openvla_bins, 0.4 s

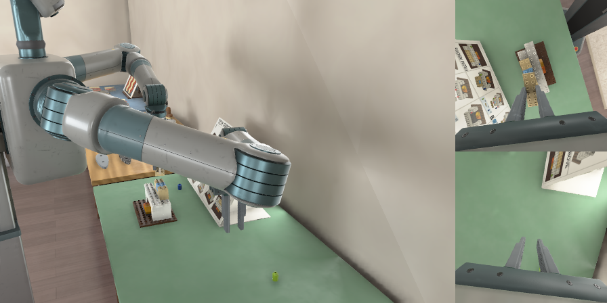R 18 214 1107, 0 94 34, 94 -12 33, 31. L -244 52 1386, 0 94 34, -99 5 -14, 24. Base. Camera 675, 0 -94 -34

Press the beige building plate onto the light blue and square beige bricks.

180 158 81 128 128 128 62 132 145 114 128 105 120 1 128 128 128
